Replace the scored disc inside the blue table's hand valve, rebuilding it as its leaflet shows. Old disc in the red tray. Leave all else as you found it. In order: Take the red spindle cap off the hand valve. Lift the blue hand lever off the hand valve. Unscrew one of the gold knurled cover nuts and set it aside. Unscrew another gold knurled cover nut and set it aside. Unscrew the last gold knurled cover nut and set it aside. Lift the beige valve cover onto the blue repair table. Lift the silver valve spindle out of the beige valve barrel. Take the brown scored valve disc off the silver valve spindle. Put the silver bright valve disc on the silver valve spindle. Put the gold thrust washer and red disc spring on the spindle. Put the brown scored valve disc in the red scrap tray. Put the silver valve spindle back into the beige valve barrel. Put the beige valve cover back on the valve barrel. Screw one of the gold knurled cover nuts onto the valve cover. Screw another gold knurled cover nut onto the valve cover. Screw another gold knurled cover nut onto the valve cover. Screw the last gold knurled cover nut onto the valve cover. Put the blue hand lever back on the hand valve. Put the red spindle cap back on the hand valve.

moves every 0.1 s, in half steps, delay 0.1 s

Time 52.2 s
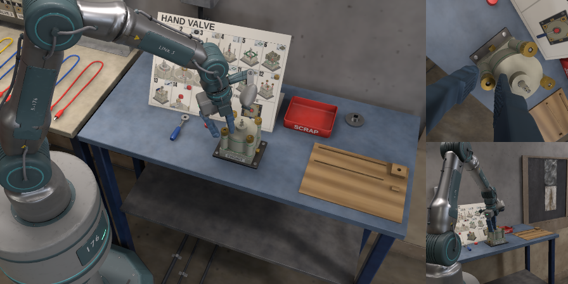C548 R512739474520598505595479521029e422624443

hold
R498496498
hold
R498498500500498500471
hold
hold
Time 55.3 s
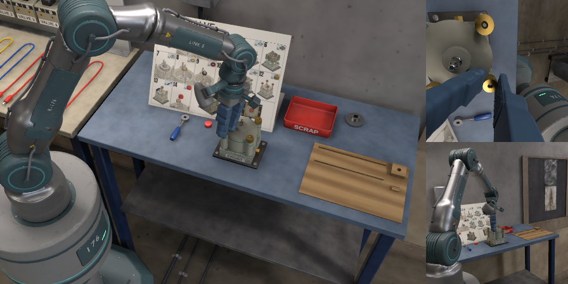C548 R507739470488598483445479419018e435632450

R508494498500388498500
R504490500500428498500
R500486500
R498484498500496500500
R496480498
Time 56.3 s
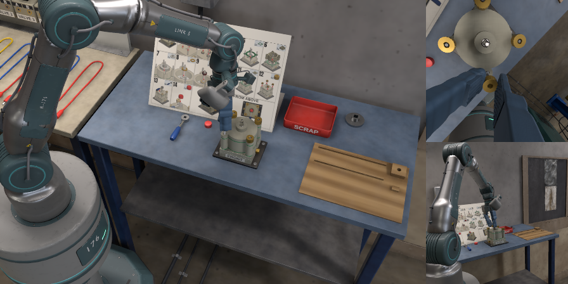C548 R509730470502598479504479402018e428628449

R554472493500604502500
R568494493500608502500
R570508497500608500500
R568520499500608498500
R566532499500608498500
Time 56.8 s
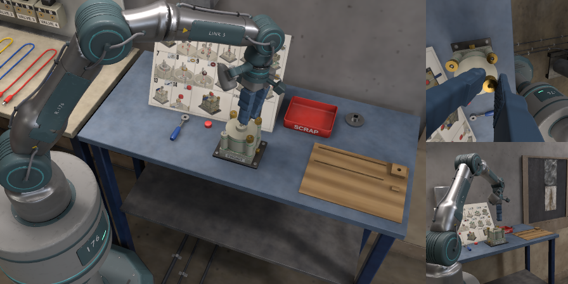C548 R523725469483598486425479438018e445639449

R560544501502608498500
R556554503502608498500
R546564504502608498500
R538572504502608498500
R530576507500608498500
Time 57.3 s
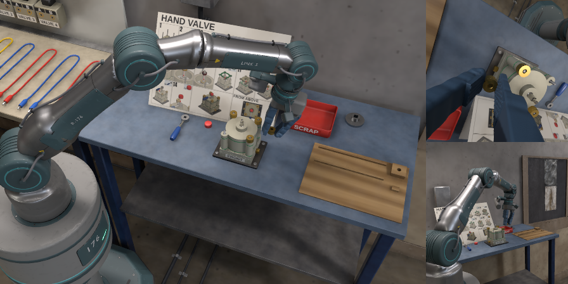C548 R539737470480598506407479529018e461653446

R524576507500606498500
R516570505500596498500
R508560502502578498500
R502550500500546496500
R500540500
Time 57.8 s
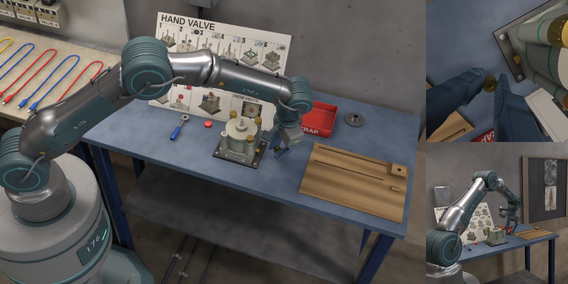C548 R545757472491598519463479590018e464656443

R498528500500502498500
R498518498
R496506498
hold
hold
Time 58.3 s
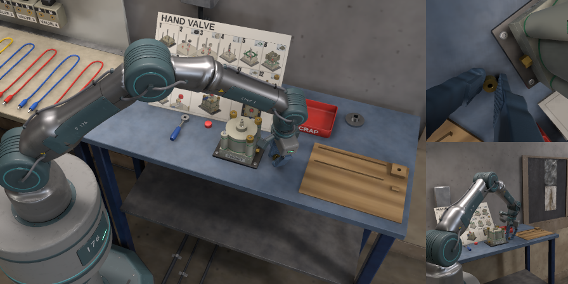C548 R545764471494598520470479593018e465658443

hold
R498498498500500500510
hold
hold
hold
hold
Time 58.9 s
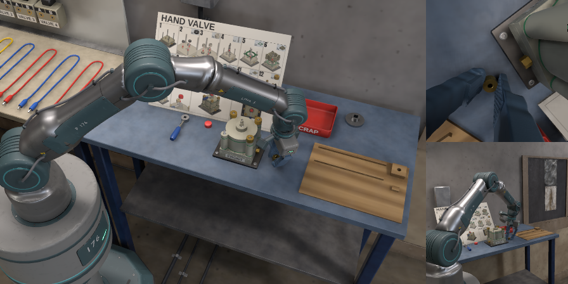C548 R545764472494598520470479593018e465658443

hold
hold
hold
R498496498
R498480500
R498460502500506500500
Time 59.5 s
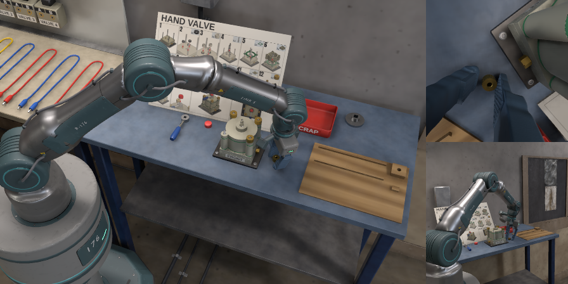C548 R545764472494598520470479593028e465658443

R500446504500540500500
R502444502500576500500
R504440502500600500500
R504436500500610500500
R502434500500612500500
